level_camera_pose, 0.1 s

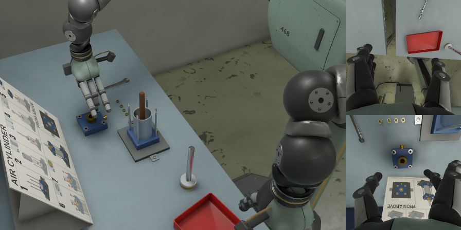R -228 855 903, 1 100 -2, 52 -2 -85, 96, tips 0 -59 146, 23 98 133, 0 54 147, -23 102 129. L 193 656 337, 0 100 0, -47 0 88, 126, tips 0 76 145, 23 -74 147, 0 -74 147, -23 -74 147. Base. Camera 996, 3 72 69, 100 -4 0
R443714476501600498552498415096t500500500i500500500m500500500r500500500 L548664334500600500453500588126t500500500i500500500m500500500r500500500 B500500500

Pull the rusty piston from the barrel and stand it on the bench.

R446704475502600498554498416080t500506500i500504496m500489500
